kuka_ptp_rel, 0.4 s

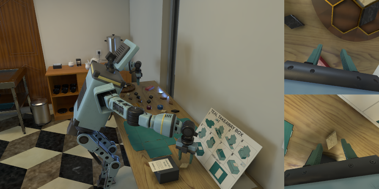R joints 127 76 -107 45 -83 87 104, 419 -753 55, 0 0 -100, 71 -71 0, 52. L joints 103 77 -71 100 88 -97 16, 455 481 75, -1 0 -100, 11 99 0, 52. Torso joints 412. Base. Camera -75 -1609 880, 24 88 -40, 96 -27 0

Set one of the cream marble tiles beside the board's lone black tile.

L: PTP_REL {A1 4.89, A2 -14.73, A3 -3.99, A4 -9.83, A5 -2.26, A6 -1.01, A7 -2.85}
